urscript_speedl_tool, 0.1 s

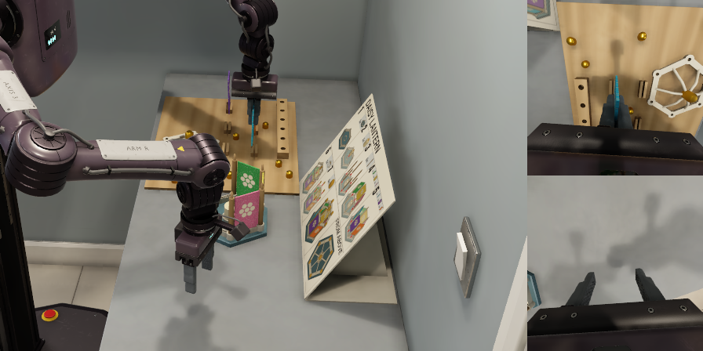R -81 1027 1148, -1 100 0, -37 0 -93, 64. L 18 1004 1716, 0 100 1, -100 0 7, 2. Base. Camera 1123, 2 57 82, 100 -4 0

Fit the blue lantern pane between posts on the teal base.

speedl(in_tool([0.000, 0.000, 0.000, 0.00, 0.00, 0.00]), a=5) # right
rq_move(108) # right
speedl(in_tool([0.144, 0.026, -0.082, 0.01, 0.00, 0.65]), a=5) # left
rq_move(254) # left
set_base([0.000, 0.000, 0.00])
